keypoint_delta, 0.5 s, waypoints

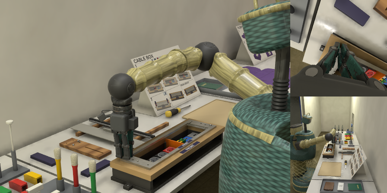R -82 603 1287, 0 100 0, 43 0 90, 7. Base. Camera 698, -1 30 95, 100 2 0

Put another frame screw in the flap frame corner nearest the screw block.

R509501506493500523510500476 B500500500
